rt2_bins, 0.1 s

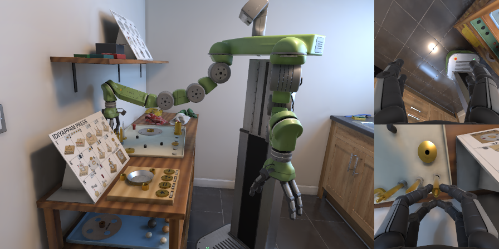R 582 -518 973, 0 0 -100, 73 68 0, 10, tips 19 -13 146, 18 13 146, -18 6 146, -18 -4 146. L 357 391 954, 0 0 -100, 0 -100 0, 126, tips 18 74 147, 18 -74 147, -18 -74 147, -18 74 147. Base. Camera 979 749 1378, -57 -78 -26, -81 58 4

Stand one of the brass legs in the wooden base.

0 120 136 138 128 128 133 255 128 128 128 128 128 128 128 128 128 128 128 128 128 128 128 128 128 128 0 128 128 128 128 128 128 128 128 128 128 128 128 128 128 128
